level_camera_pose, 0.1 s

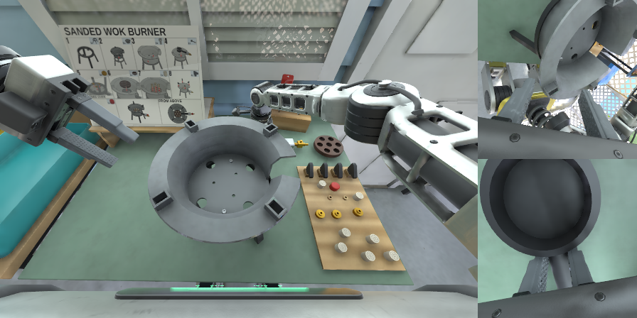R 73 468 447, 0 100 -1, 1 1 100, 25. L -198 193 173, 65 74 -16, 76 -61 22, 58. Base. Head 0 52. Camera 496, 0 79 61, 100 0 0
R518617362500600499501501600025 L451548293565574484576439522058 B500500500 E500500

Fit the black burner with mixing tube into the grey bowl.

R518605362500600500501500600000 E501499
